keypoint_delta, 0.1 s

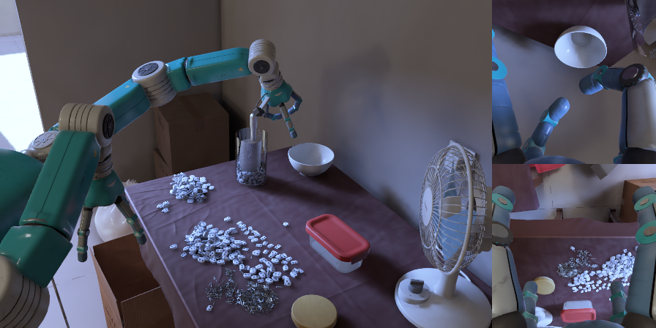R -253 561 710, 0 100 0, 31 0 95, 126, tips 0 -73 123, 72 0 123, 0 72 123, -72 0 123. L 115 582 1254, 34 89 32, -92 39 -10, 18, tips 0 16 111, 92 0 112, 0 -16 111, -95 0 110. Camera 849, 0 51 86, 100 -1 0

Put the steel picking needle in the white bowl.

done
